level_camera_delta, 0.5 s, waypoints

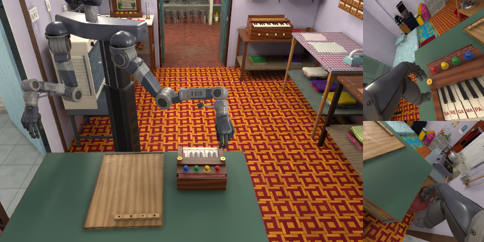R -737 892 1211, 0 100 0, 11 0 -99, 64, tips 15 7 125, 24 86 125, 6 86 125, -10 40 66, -22 39 59. L 185 880 1104, -2 100 1, -21 -1 98, 38, tips 15 -20 124, 24 -74 125, 6 -73 126, -10 -41 66, -21 -39 60. Base. Camera 1890, 0 56 83, 100 0 0

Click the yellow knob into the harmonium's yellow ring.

R500500500500500500501t500500500i500500500m500500500r500500500l500500500 L534493546499538499501t500500499i501500500m500500500r500500500l500500500 B500500500
